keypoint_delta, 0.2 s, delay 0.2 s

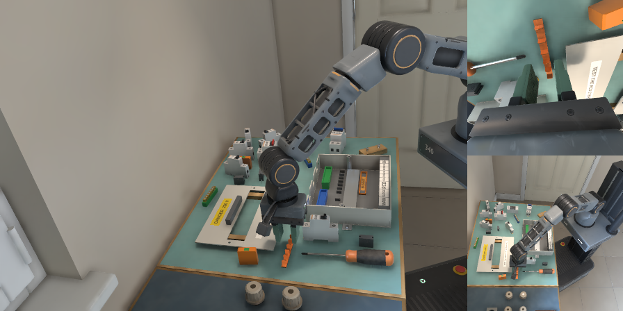R 25 649 750, 1 100 0, -94 1 33, 28. Base. Camera 703, -8 49 87, 99 16 0

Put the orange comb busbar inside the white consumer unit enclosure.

R499507497500499503500499502 B500500500
